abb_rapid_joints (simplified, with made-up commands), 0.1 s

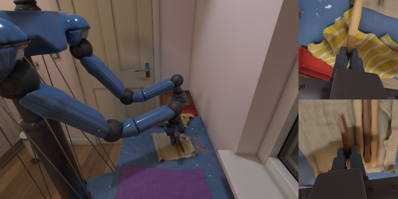R joints -28 34 65 0 -99 -75, 567 46 861, 1 0 -100, 97 24 0, 13. L joints 4 29 85 -1 -108 -85, 615 259 926, 10 2 -99, -98 -17 -10, 11. Torso joints 690. Base. Camera 494 -612 1504, -7 87 -48, 100 6 -5
T_ROB_R: MoveAbsJ [-28.4,33.7,65.1,-0.2,-98.6,-75.5], v10, fine, tool0;
T_ROB_R: g_MoveTo 13.4;
T_ROB_L: MoveAbsJ [4.4,28.9,84.7,-0.7,-107.7,-84.8], v10, fine, tool0;
T_ROB_L: g_MoveTo 10.6;
Set_torso [689.8];
Set_base [0.0,0.0,0.0];

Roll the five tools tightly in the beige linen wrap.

T_ROB_R: MoveAbsJ [-29.0,35.8,61.7,-0.3,-97.3,-73.4], v150, fine, tool0;
T_ROB_R: g_MoveTo 10.1;
T_ROB_L: g_MoveTo 7.9;
